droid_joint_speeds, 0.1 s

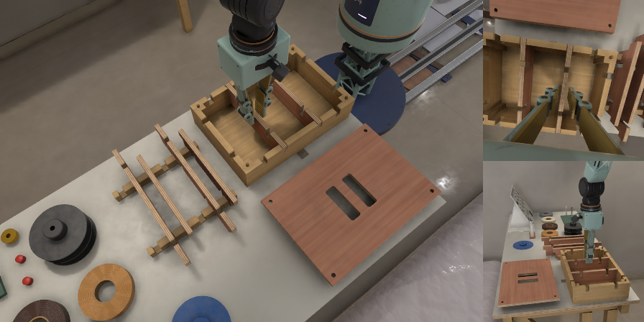R joints -15 39 116 0 25 -75, 692 176 911, 0 0 -100, 100 0 0, 25. Torso joints 147. Camera 997 595 1659, -24 -39 -89, -81 59 -4

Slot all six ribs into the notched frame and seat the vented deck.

[0.01, -0.12, -0.23, 0.00, 0.35, -0.01, 0.86, 0.000]
